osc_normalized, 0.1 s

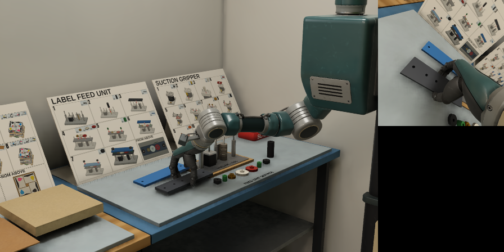R 498 121 32, 0 -4 -100, 100 -1 0, 51, tips 15 13 124, 24 79 125, 6 79 125, -10 42 56, -22 42 51. Base. Camera -529 1175 597, 67 -70 -26, -72 -69 0

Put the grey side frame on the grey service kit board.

[-0.005, -0.002, -0.001, 0.003, 0.008, -0.001, 0.25, 0.000, 0.000, 0.000, 0.000, 0.000, 0.000, 0.000, 0.000, 0.000, 0.000, 0.000, 0.000, 0.000, 0.000, 0.000, 0.000, 0.000, 0.000]
